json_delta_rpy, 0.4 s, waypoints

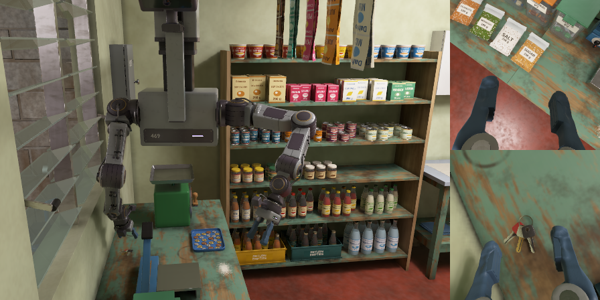R -39 -253 98, -52 5 -85, 9 100 0, 55. L 412 281 335, 40 -43 -81, -84 -51 -15, 56. Base. Camera 1493 176 927, -96 0 -27, 0 100 0

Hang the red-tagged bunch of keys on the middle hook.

{"right": {"position": {"x": 5.8, "y": -0.7, "z": -13.6}, "rotation": {"roll": 0.0, "pitch": 0.0, "yaw": 1.1}, "grip": 0.40}, "left": {"position": {"x": 0.4, "y": 0.0, "z": 0.1}}, "base": {"forward": -0.1, "left": 0.0, "turn_left": 0.0}}
